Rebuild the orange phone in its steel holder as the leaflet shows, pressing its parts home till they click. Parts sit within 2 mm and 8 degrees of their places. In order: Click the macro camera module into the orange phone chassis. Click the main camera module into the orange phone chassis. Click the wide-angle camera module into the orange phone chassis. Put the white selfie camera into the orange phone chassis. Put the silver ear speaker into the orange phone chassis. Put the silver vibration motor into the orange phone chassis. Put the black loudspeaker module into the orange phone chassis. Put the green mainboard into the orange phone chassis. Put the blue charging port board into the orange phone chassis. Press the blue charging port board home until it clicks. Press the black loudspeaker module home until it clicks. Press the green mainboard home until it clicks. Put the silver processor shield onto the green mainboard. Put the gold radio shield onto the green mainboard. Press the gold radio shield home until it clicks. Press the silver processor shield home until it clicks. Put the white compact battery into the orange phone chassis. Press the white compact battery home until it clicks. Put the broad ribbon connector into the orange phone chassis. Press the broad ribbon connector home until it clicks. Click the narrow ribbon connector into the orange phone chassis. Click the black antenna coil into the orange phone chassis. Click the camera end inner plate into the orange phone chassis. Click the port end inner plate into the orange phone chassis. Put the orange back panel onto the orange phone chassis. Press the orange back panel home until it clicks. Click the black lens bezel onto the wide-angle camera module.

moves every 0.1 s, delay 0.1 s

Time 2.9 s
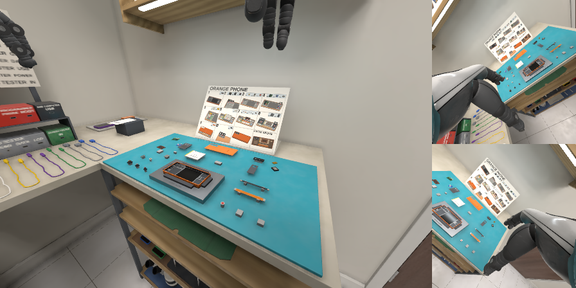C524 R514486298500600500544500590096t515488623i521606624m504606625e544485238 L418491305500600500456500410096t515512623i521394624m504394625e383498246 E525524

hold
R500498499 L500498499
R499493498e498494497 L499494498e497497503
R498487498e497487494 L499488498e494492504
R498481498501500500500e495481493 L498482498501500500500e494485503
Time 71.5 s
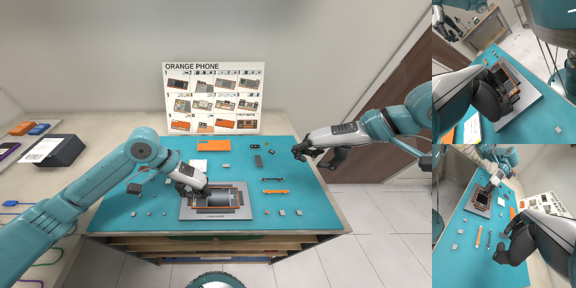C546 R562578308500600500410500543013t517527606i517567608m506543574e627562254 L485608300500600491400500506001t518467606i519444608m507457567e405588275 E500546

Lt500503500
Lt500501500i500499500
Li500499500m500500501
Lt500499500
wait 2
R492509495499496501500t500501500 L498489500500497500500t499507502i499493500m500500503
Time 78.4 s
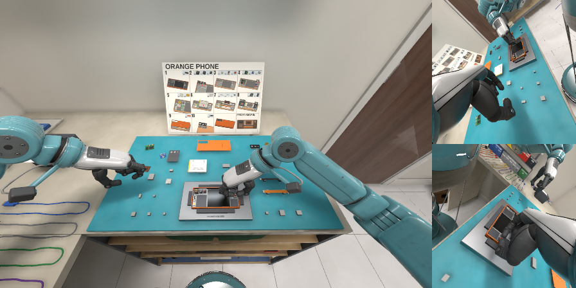C546 R514608301500600491400500499000t518535607i519555608m506544567e595587275 L439592305500600500410500457014t517473607i517433608m506457574e372567246 E500546

Rt500498500i500502500
Rt500497500i500503500
Rt500496500i500503500
Rt500496500i500503500
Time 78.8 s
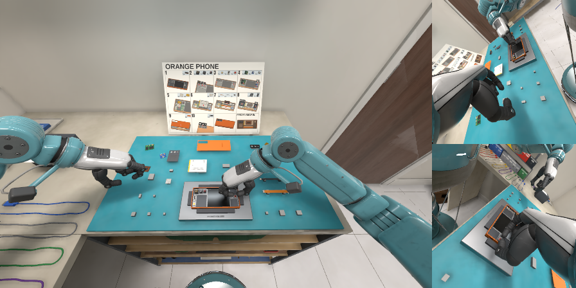C546 R514608301500600491400500499001t518534606i519556608m506544567e595587275 L439592305500600500410500457014t517473607i517433608m506457574e372567246 E500546

hold
hold
hold
hold
R501487502500504500500t500495500i499508499m500500503
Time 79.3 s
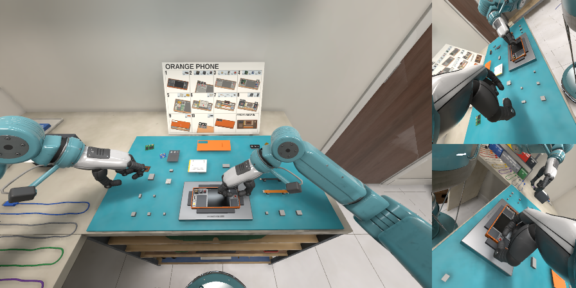C546 R514608301500600491400500499006t518530606i519559609m506544567e595587275 L439592305500600500410500457014t517473607i517433608m506457574e372567246 E500546

R505476506500508500500t499493500i498510499m500500505
R516478518500512500500t499495500m500500506
R528487531500514500500i499504500
R535494540500516500500m500500503
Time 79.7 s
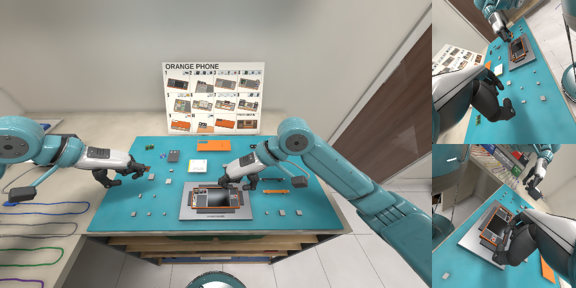C546 R517601305499600492400500509016t517525606i517568608m506543571e597584276 L439592305500600500410500457014t517473607i517433608m506457574e372567246 E500546

R536498541500516500500
R536500541500516499500
R536500541500516499500
R536500541500516499500
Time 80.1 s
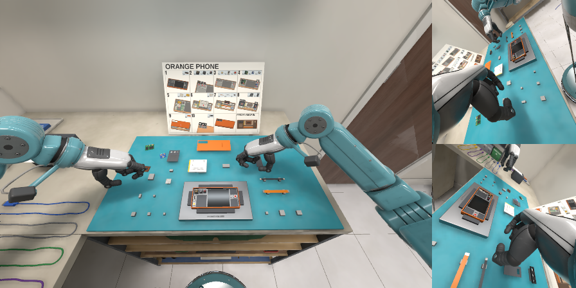C546 R534599324497600491406500534016t517525606i517569608m506543574e604579275 L439592305500600500410500457014t517473607i517433608m506457574e372567246 E500546

R536500542500517500500
R536501541501517500500
R535503539501516499500
R528512531500514499500
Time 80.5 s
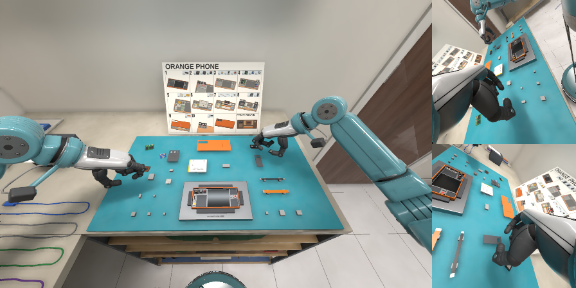C546 R548599339495600492416500554016t517525606i517569608m506543574e606576275 L439592305500600500410500457014t517473607i517433608m506457574e372567246 E500546

R519523522500512499500
R511527513501509499500
R506524507501506500500
R502514503501503500500
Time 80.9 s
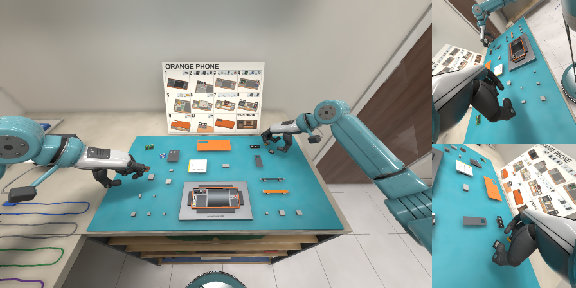C546 R557608350495600493427501568016t517525606i517569608m506543574e605578274 L439592305500600500410500457014t517473607i517433608m506457574e372567246 E500546

hold
hold
hold
R500505499499501500500
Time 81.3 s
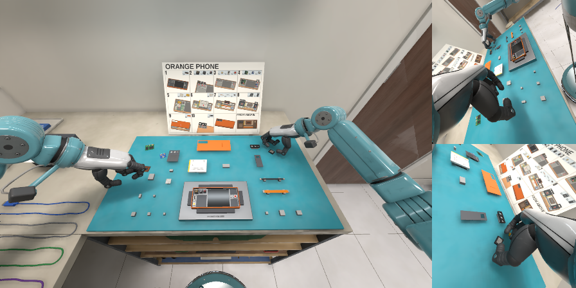C546 R557611350495600493428501570016t517525606i517569608m506543574e605578274 L439592305500600500410500457014t517473607i517433608m506457574e372567246 E500546

R500510499
R500511500
R500509500
R500505500
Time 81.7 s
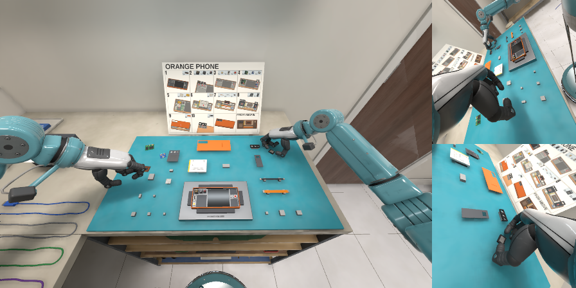C546 R557614350494600492429501570016t517525606i517569608m506543574e604580273 L439592305500600500410500457014t517473607i517433608m506457574e372567246 E500546

R500502500
hold
Rt501505500i501495500
hold
hold
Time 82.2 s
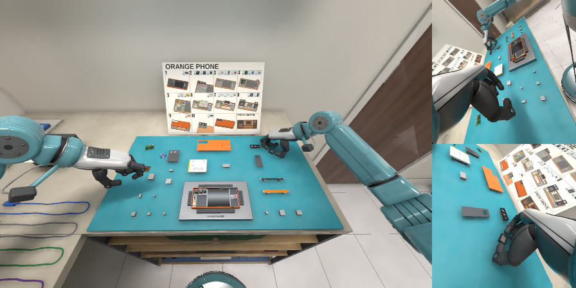C546 R557615350494600493429501570013t517527606i518566607m506543574e604580273 L439592305500600500410500457014t517473607i517433608m506457574e372567246 E500546

Ri500496500
Ri500496501
Rt500503500i500496501
Rt500503500i500495500
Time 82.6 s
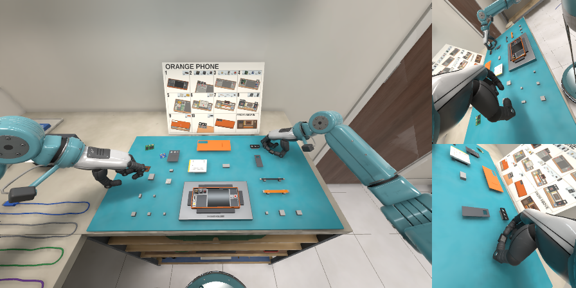C546 R557615350494600493429501570008t518529607i518562608m506543574e604580273 L439592305500600500410500457014t517473607i517433608m506457574e372567246 E500546

Rt500500499i500499499
Rt500502499i500498499m500500498
Rm500500497
Rt500503499i500497499m500500497
Rm500500497
Rm500500497
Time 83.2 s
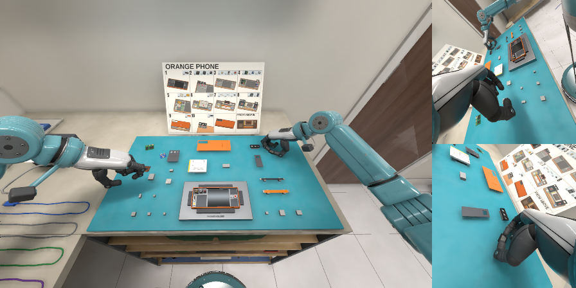C546 R557615350494600493429501570007t518530606i518562608m507543571e604580273 L439592305500600500410500457014t517473607i517433608m506457574e372567246 E500546

Rm500500497
hold
R501499500m500501498
R501495500
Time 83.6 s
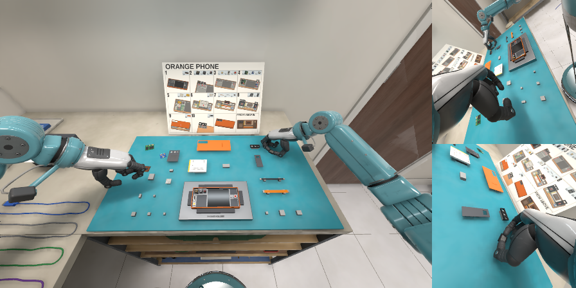C546 R557615350494600493429501570007t518530606i518562608m507543568e604580273 L439592305500600500410500457014t517473607i517433608m506457574e372567246 E500546

R500486500500498500500
R500474500500495500500
R495466495500491500500
R486464486500487500500
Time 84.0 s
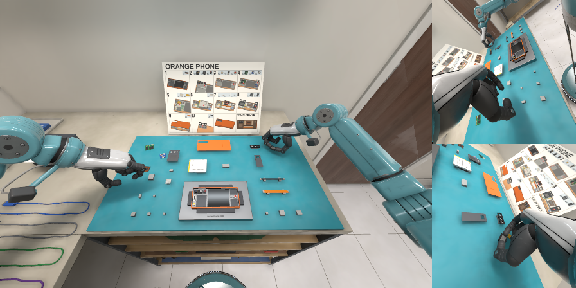C546 R557607350495600493425501567008t518531606i518562608m507544567e605578275 L439592305500600500410500457014t517473607i517433608m506457574e372567246 E500546

R476473475500484500500
R468486466500484500500
R463497462499484500500
R462500461499484500500
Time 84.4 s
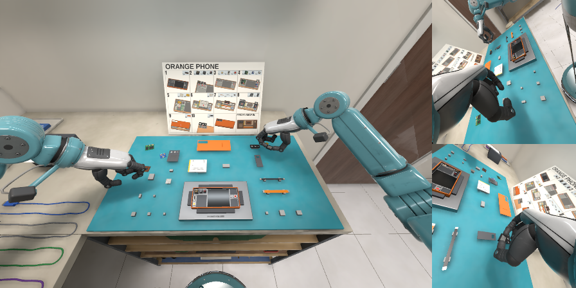C546 R546598339497600492413501549008t518531606i518562608m507544567e605575277 L439592305500600500410500457014t517473607i517433608m506457574e372567246 E500546

R462501460499484500500
R462501460499484501500
R462500461500484501500
R463500461500484500500
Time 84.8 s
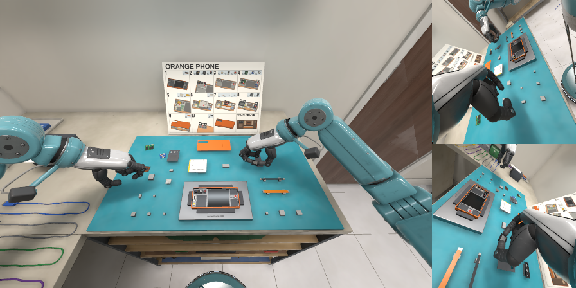C546 R528598320499600491403501524008t518531606i518562608m507544567e600580277 L439592305500600500410500457014t517473607i517433608m506457574e372567246 E500546

R465504463499484500500
R469510467499485500500
R476516476499488500500
R486521486500492501500
